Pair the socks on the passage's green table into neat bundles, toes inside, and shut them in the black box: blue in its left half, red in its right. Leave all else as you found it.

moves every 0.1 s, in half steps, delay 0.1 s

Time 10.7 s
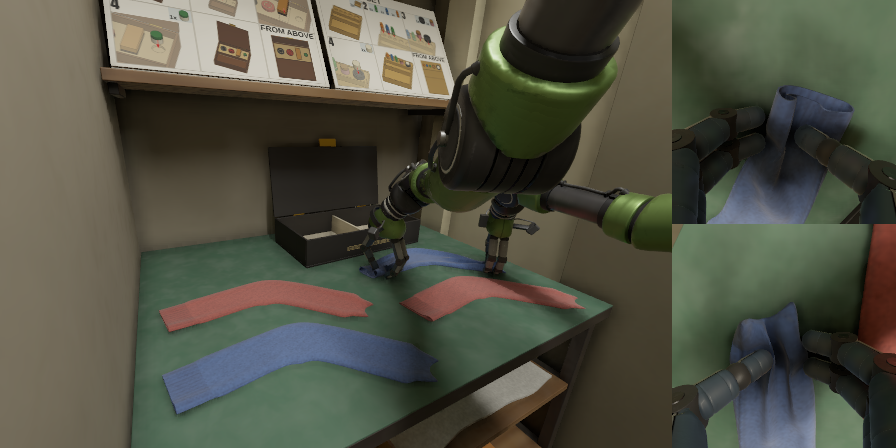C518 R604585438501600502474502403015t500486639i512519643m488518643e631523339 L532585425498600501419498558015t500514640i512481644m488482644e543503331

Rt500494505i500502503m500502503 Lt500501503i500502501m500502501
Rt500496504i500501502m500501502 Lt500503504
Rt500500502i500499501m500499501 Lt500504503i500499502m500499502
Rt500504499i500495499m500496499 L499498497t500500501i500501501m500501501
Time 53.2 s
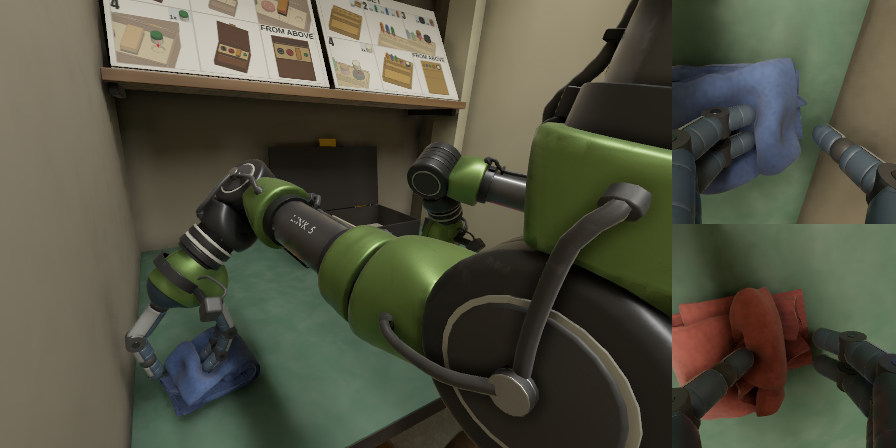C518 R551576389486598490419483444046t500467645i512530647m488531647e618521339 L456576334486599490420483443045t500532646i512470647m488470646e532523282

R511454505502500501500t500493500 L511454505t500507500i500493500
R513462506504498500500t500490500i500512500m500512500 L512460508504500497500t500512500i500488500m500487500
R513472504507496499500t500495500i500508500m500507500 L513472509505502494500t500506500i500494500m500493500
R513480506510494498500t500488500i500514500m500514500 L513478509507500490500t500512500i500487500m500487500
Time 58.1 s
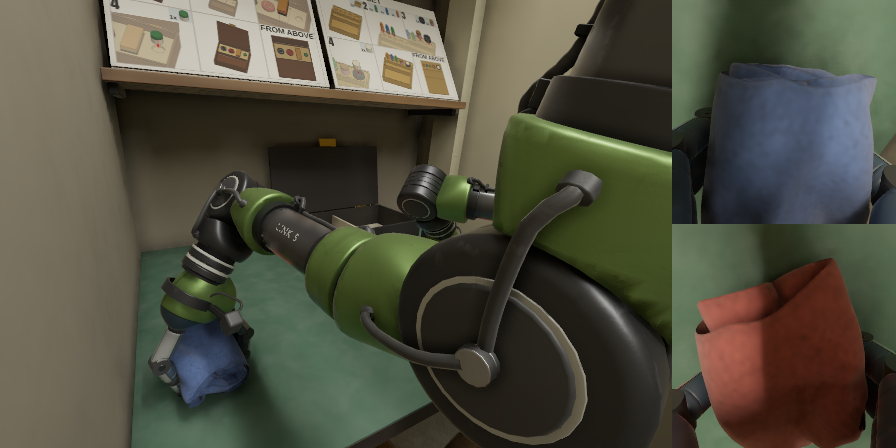C518 R556584396500600500417500444053t500464645i512534646m488534646e614520341 L462584338500600500429500429052t500536646i512466646m488466646e529522285

Rm500496500 Lt500495500i500505500m500505500
Rt500512500i500488500m500488500 Lt500488500i500512500m500512500
Rt500509500i500493500m500492500 Lt500488500i500512500m500512500
Rt500511497i500492498m500492498 Lt500487500i500512500m500512500
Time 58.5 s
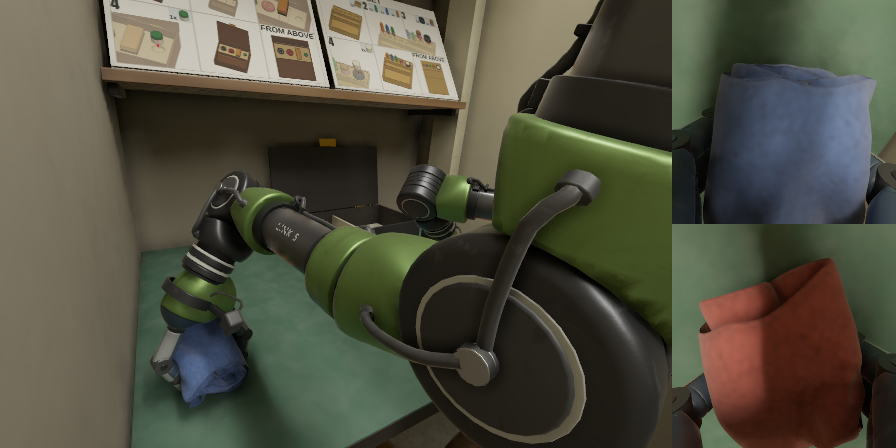C518 R556584396500600500417500444038t500471646i512527646m488527646e614520341 L461584338500600500429500429040t500530646i512473647m488473647e529522285

Rt500522492i500484495m500484495 Lt500487500i500511500m500511500
Rt500528487i500478492m500478492 Lt500488496i500508498m500508498
Rt500523490m500481494 Lt500477490i500517494m500516494
R503500499t500515493i500485495m500485495 Lt500471484i500523490m500523490
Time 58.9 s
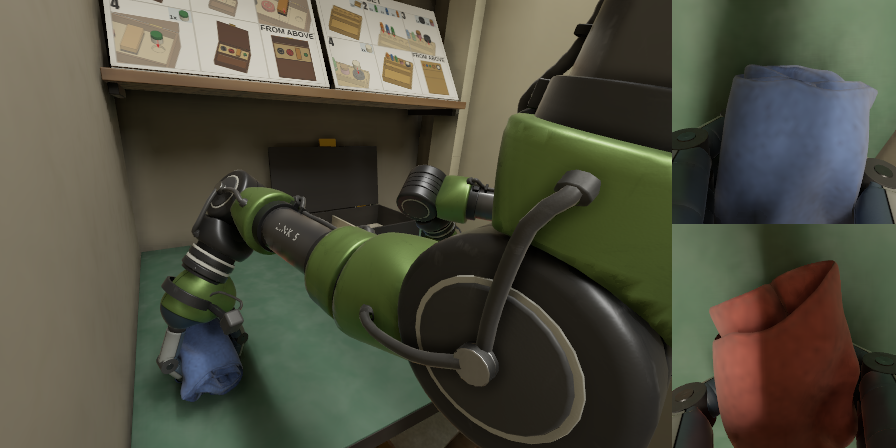C518 R556584396500600500417500444005t500491639i512513643m488513643e614520341 L462584338500600500429500429016t500517645i512483646m488484646e529522285

Rt500513495i500486496m500486496 Lt500477488m500520492
Rt500514495
Rt500515494i500486495m500486495 Lt500481491i500517493m500517493
Rt500516493i500485494m500485494 L501500498
Rt500517492i500484493m500484493 Lt500481490
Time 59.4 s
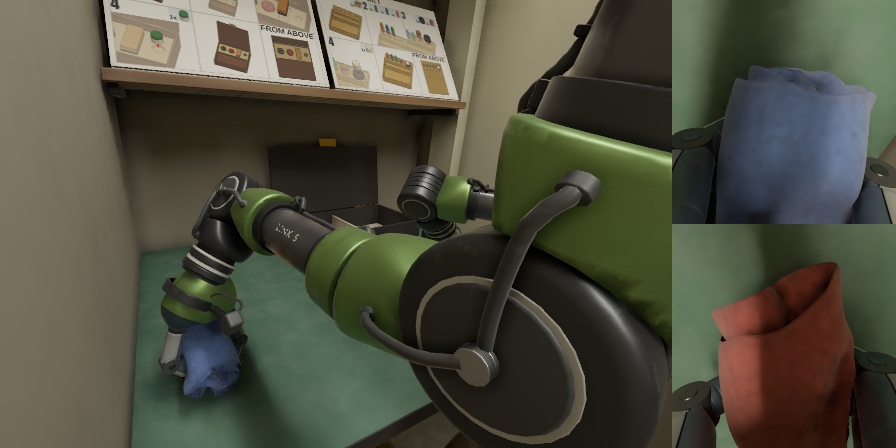C518 R556585396500600500417500444004t500491641i512512644m488513644e614520341 L462585338500600500429500429006t500511642i512488645m488488645e529522285

R500494500 L503494499t500480490
R501482498 L503484499
R501464498i500483493m500483494 L503464499
R503444499 L501444498
R504428502502496501500 L504426502501504503500i500518492
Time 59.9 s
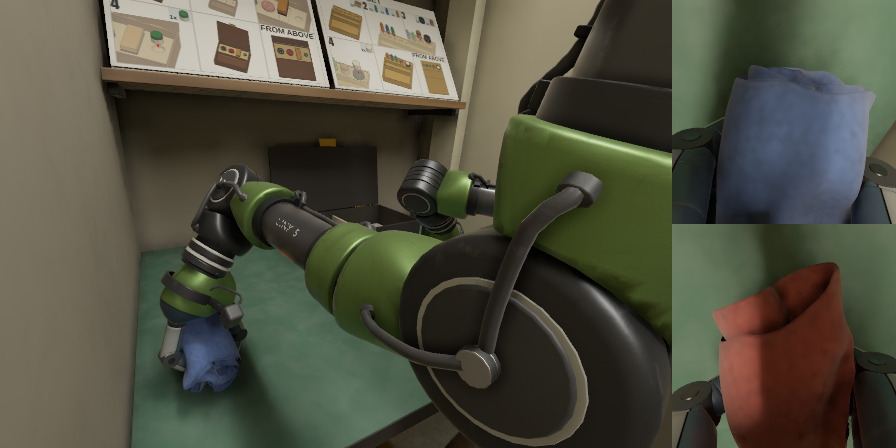C518 R556581396500600500417500444004t500491641i512512644m488513644e615520341 L462581338500600500429500429006t500511642i512488645m488488645e530522284

R504418504504488500500m500483493 L508416506501514503500
R506412514506480501500t500518491 L519410521502524505500
R511408528507472499500m500483492 L533408541503534508500
R514408543509468500500 L546410561503538508500
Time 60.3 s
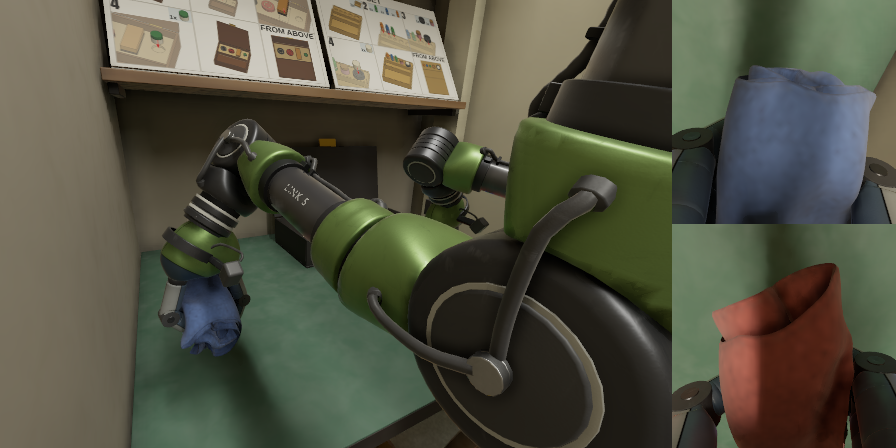C518 R556566397499600502422501437004t500491641i512512645m488512645e616521340 L463566340498600501423499436005t500511642i512488645m488488645e531522284

R518412554509468500500i500483492m500482492 L554414576503540508500
R519418561509470500500 L559418583503538508500m500518492
R518422563511470501500 L561422588503538508500
R517426564511468501500 L561424588503538508500
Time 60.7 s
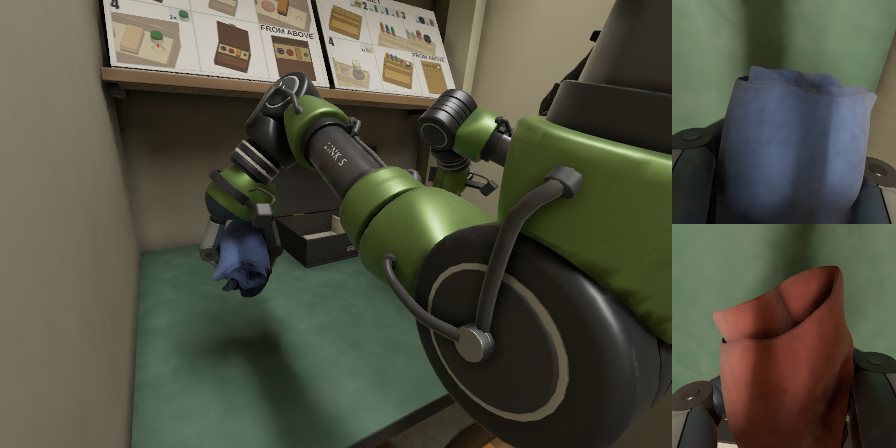C518 R559551407498600507436504424003t500492641i512512645m488512645e616521341 L473552354493600504410495456005t500510642i512488645m488488645e532522286

R519428565511466501500 L560426590504540509500
R518428567511466501500 L562428591504542509500
R518430567511466501500i500482492 L561430593504542509500
R515432568511466501500 L563432594504542509500
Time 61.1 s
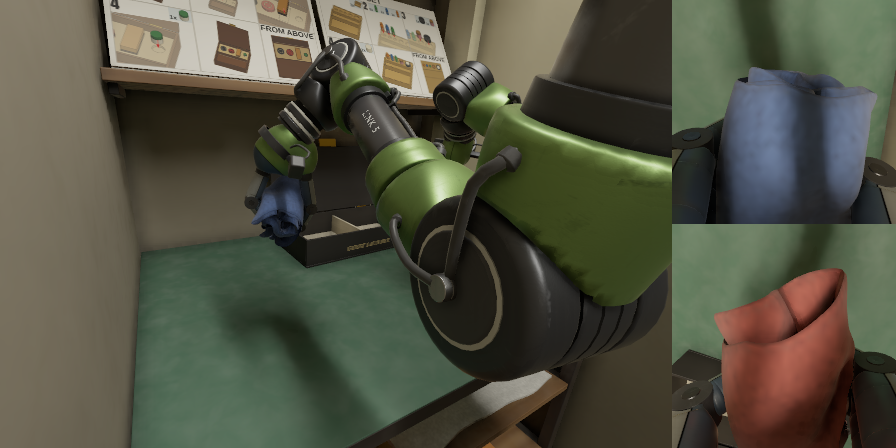C518 R562539419496599512452509413003t500492641i512511645m488512645e616520344 L483539370489599508403491479005t500510642i512488645m488488645e532521293

R514436572511464501500 L562436596504542509500
R514438574511464501500 L561438597504542509500
R514440574511466501500 L560442599504542509500
R514444576513466502500 L559444601504542509500
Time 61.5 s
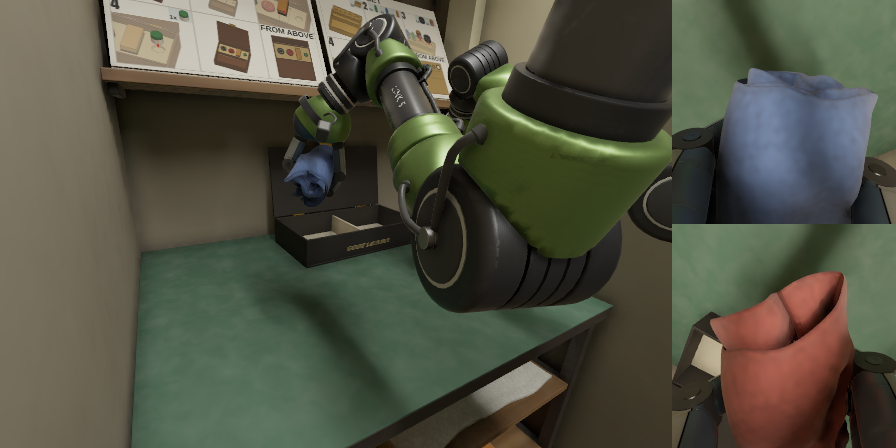C518 R564528432493598516472514405002t500492641i512511645m488512645e615519350 L494528387486598513401485503005t500510642i512488645m488488645e533518303

R513448578513466502500 L558448603504542509500
R513452578511466501500 L558452603504540509500
R513456578511466501500 L560456604504540509500
R510462570510472503500 L553462591504536506500
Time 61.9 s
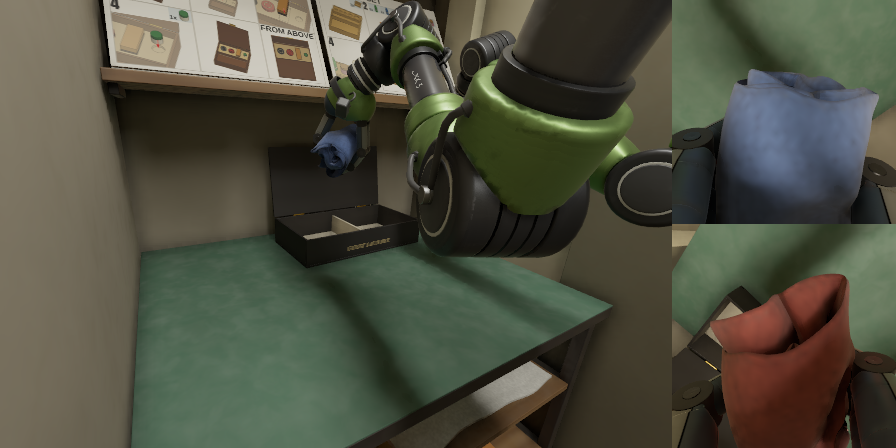C518 R567519446488597520492520402002t500492641i512510645m488512645e614516357 L505519405484597519406480527004t500510642i512488645m488488645e536513315

R508472555508478502500 L540472571504528506500
R504482533506486501500 L525482544503518504500
R502490514 L513492520
hold
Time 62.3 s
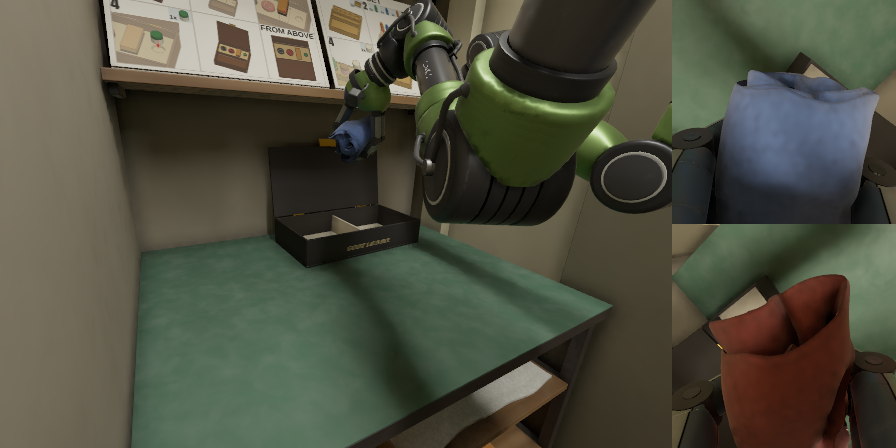C518 R568515455485596523504523403002t500492641i512510645m488512645e614514364 L512515418484596522412476541004t500510642i512488645m488488645e538509323

hold
hold
hold
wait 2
R498498495
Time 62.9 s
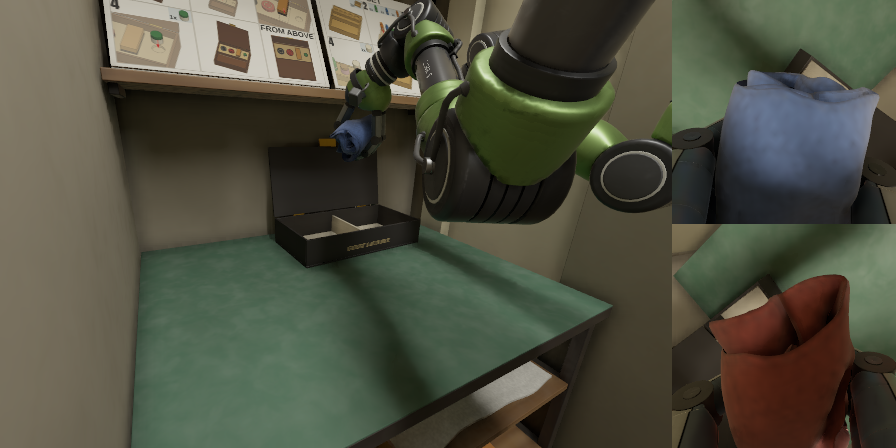C518 R568514456485596523504524403002t500492641i512510645m488512645e614514364 L512515418485596523412476541004t500510642i512488645m488488645e538509323

L498498495
hold
hold
hold
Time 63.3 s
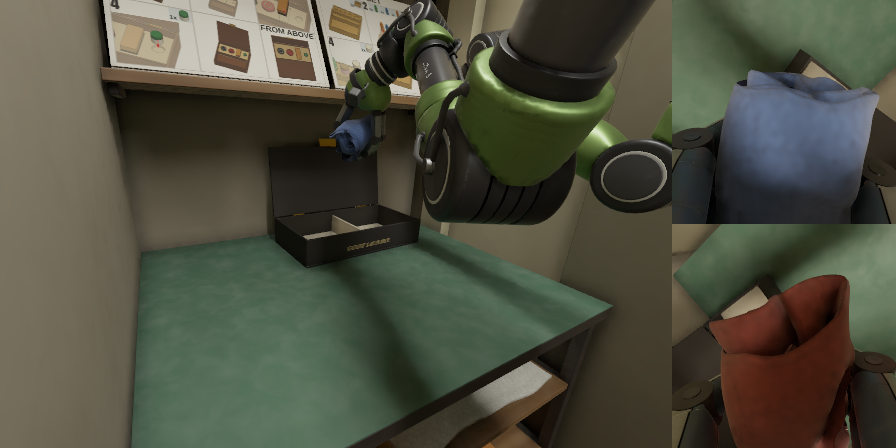C518 R568514455485596523504524403002t500492641i512510645m488512645e614514364 L512515418485596523412476541004t500510642i512488645m488488645e538509323

L501498498
R501498498500498500500
R502502496 L501502498
R502510496e499510502 L499510497e499510502
R500524496500500500500e499524502 L499524497e499526502
R499538497e498540504 L499538497e499540502
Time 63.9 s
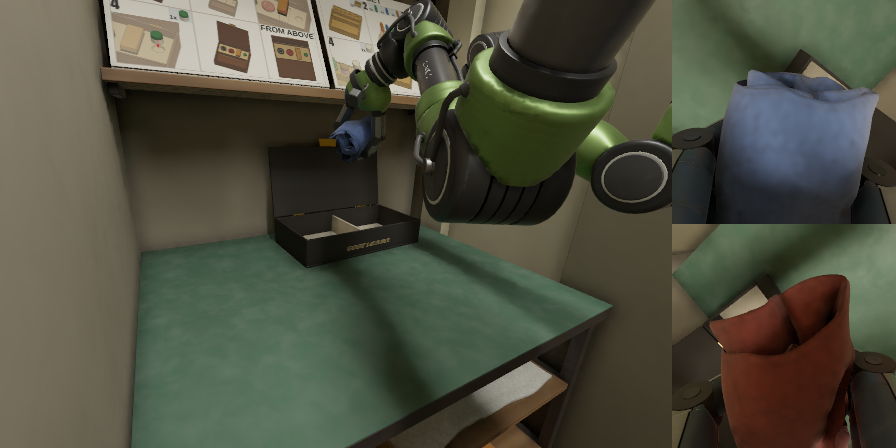C518 R568515455485596523505524403002t500492641i512510645m488512645e614514364 L512515418485596523412476541004t500510642i512488645m488488645e538509323

R499552497e499548502 L501552498e498548499
R499560497e501552498 L501560498e499552497
R501556498e501552498 L501556498e499552497
R501552498e499550502 L499550497e498550499
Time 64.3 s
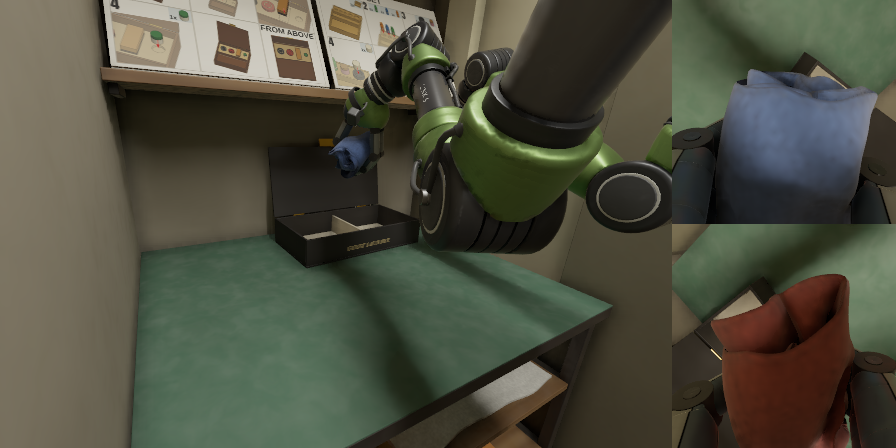C518 R568524455485596523504524403002t500492641i512510645m488512645e614522363 L512524418485596523412476541004t500510642i512488645m488488645e538517322

R501548498e499550502 L499548497e499550502
R499548497e499550502 L499550497e499550502
R499550497e499550502 L501550498e499550502
R499550497e499550502 L501550498e499550502
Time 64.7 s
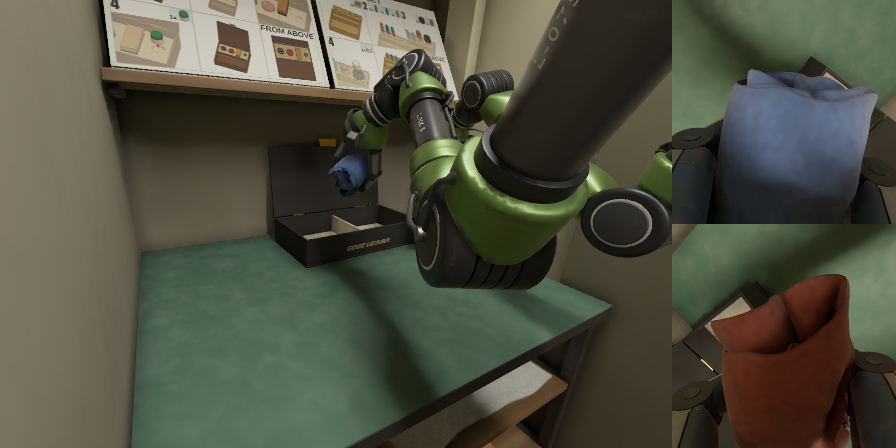C518 R568533456485596523504524403002t500492641i512510645m488512645e614531363 L512533418485596523412476541004t500510642i512488645m488488645e538526322

R499550497e499550502 L502550496e499550502
R502548496e499550502 L500548496e499550502
R502546496e499550502 L500546496e499550502
R501546498e498550504 L499546497e499550502
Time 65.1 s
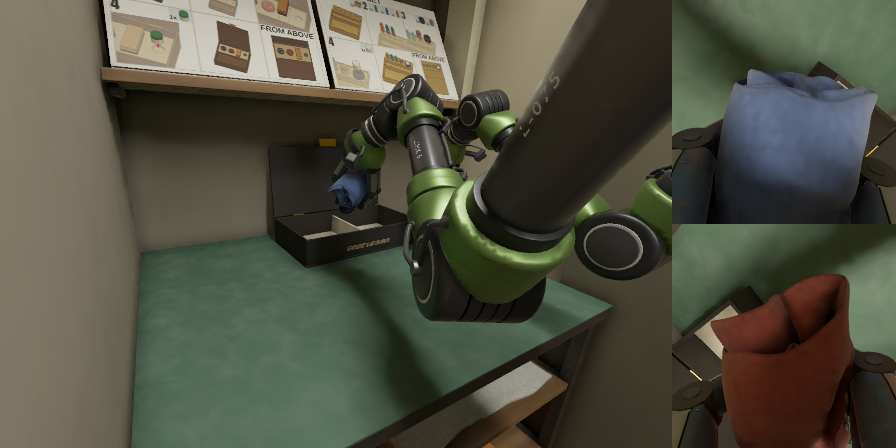C518 R568542455485596523504524403002t500492641i512510645m488512645e614540363 L512543418485596523412476541004t500510642i512488645m488488645e538535322

R499548497e498550504 L499548497e499550502
R499550497e499550502 L501550498e499550502
R499546497e498550504 L501548498e499550502
R501538498e496548507 L501540498e499548506
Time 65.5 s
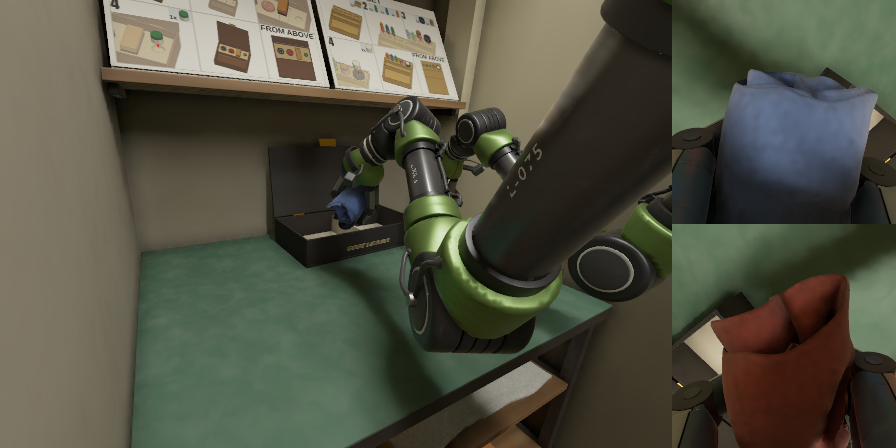C518 R568551455485596523504524403002t500492641i512510645m488512645e614549363 L512551418485596523412476541004t500510642i512488645m488488645e538544322

R501524498e496536507 L499526497e498536508
hold
R499502497
hold
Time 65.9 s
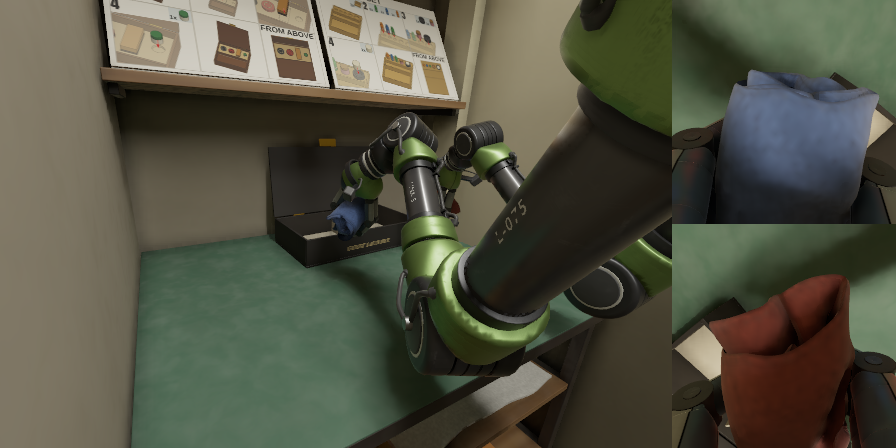C518 R568557456485596523504524403002t500492641i512510645m488512645e614556364 L512557418485596523412476541004t500510642i512488645m488488645e538551323

hold
hold
hold
hold
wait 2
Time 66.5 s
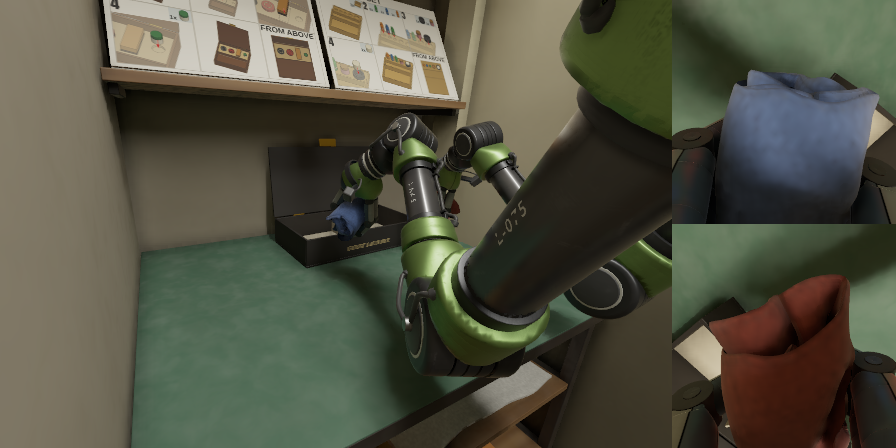C518 R568557455485596523504524403002t500492641i512510645m488512645e614556364 L512557418485596523412476541004t500510642i512488645m488488645e538551323

L501498498
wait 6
R486498506 L496498513
R468498520502500501500 L489500535502502501500
R441500542505500503500 L479500570505502503500
R419502560507500504500 L467500598507502504500
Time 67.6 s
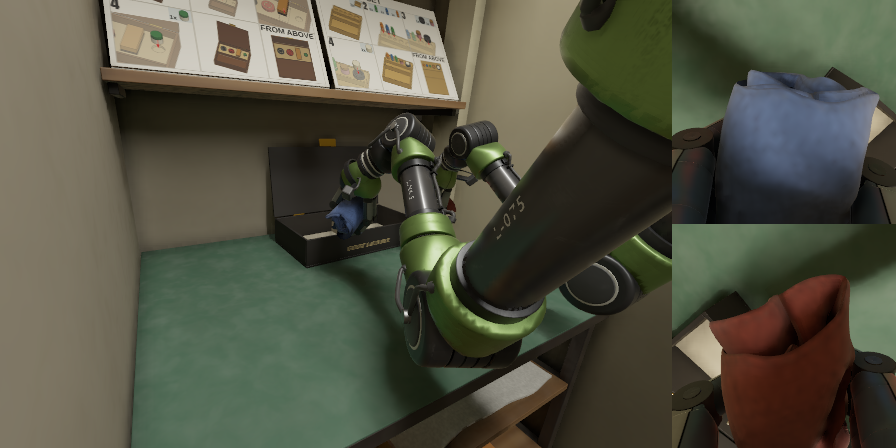C518 R565557458485596523504524403002t500492641i512510645m488512645e612555365 L511557422484596523412476542004t500510642i512488645m488488645e538550325

R406502576 L457502613
R404506586504500504500 L448506617505500503500
R410518591501500503500 L443518615502500501500
R415532590500498500500 L444530608
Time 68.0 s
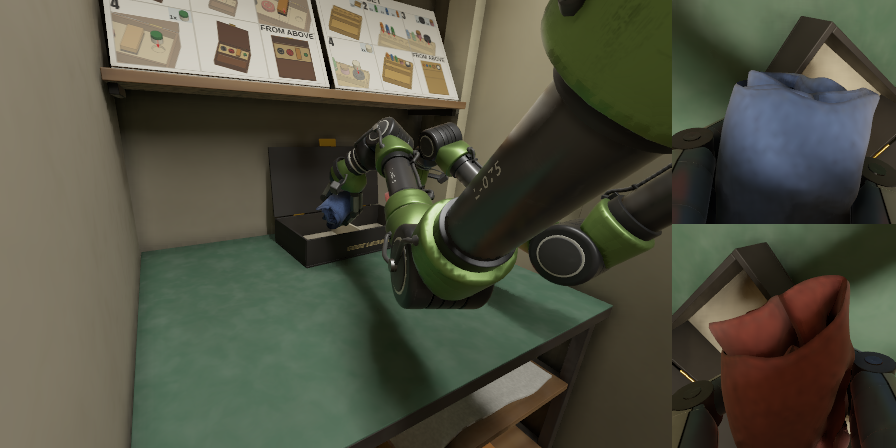C518 R549558472483595526504527404002t500493641i512510645m488512645e604548374 L503558442483595526413473541004t500510642i512488645m488488645e535540337

R429546581499498497500 L447546594499500497500
R440556566497500496500 L453556577497500496500
R459558547496500496500 L464560554496500496500
R474556530495500497500 L478556531496502496500
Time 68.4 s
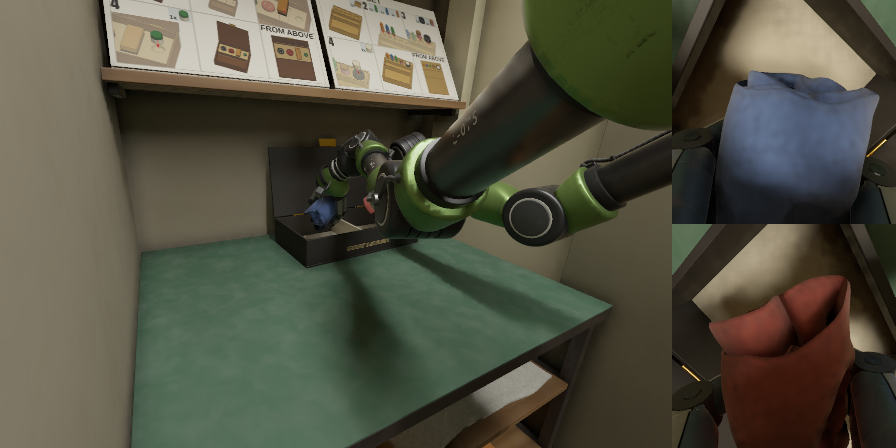C518 R537567486485596523504524403001t500493641i512510645m488512645e596535385 L495567459484596523412476541004t500510642i512488645m488488645e531523351

R487556518493500496500 L488554514500504496500
R493554510494500495500m500482492 L493554505505506494500
R497544505496500496500 L496546500507506495500
R498534499495500497500 L497534496506504496500
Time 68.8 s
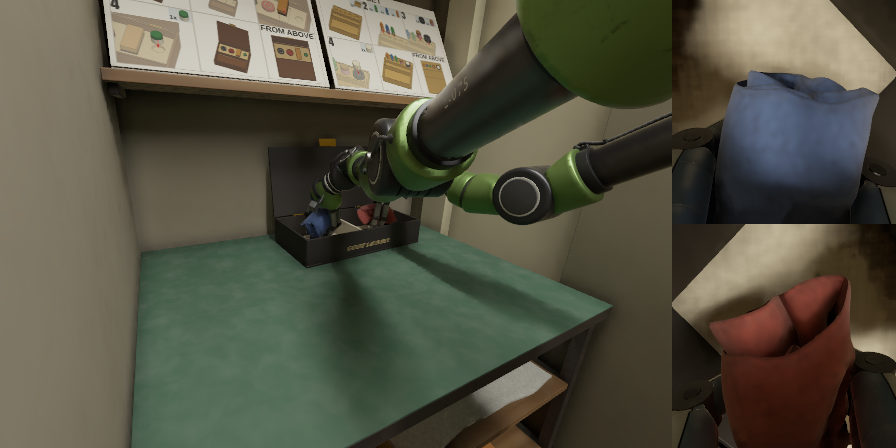C518 R534577490487597519505519402001t500493641i512510645m488512645e592528390 L493577463488596523413478543004t500510642i512488645m488488645e528511357

Rt500509496i500491496m500489496 Lt500489495i500510496m500510496
R501502498t500499501i500499499m500497499 L499500493503502499500t500499500i500502499m500502499
R501492498t500481505i500515502m500513502 L501492494t500517504i500486502m500486502
R502490496t500486505i500508502m500507502 L501490494t500512504i500493502m500493502
